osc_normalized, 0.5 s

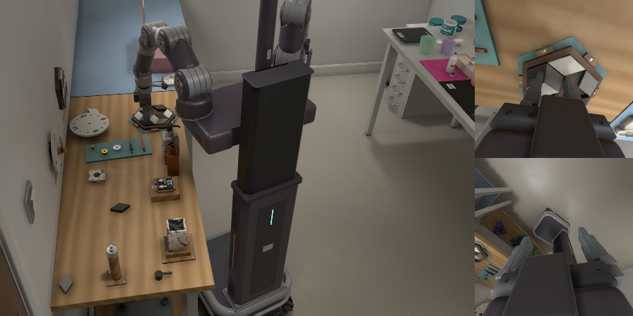R 246 -365 276, 0 0 -100, -68 -73 0, 94. L 503 206 39, 0 0 -100, 95 -31 0, 43. Base. Camera -1233 800 1336, 65 -40 -64, -49 -87 5

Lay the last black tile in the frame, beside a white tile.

[0.000, 0.000, 0.000, 0.000, 0.000, 0.000, -1.00, -0.013, 0.006, 0.115, 0.000, 0.000, 0.000, 0.09, 0.000, 0.000, 0.000]
